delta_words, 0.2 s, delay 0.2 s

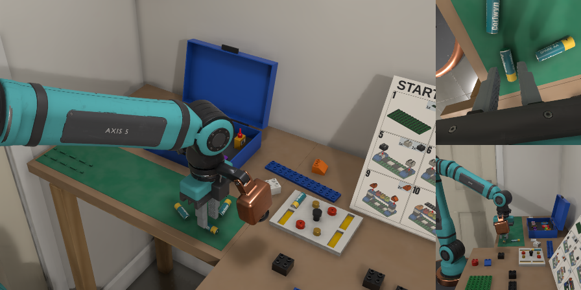R -24 764 782, 0 100 0, 63 0 77, 24. Camera 1582, 0 59 80, 100 0 0

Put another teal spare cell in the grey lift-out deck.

R down 17 close 15
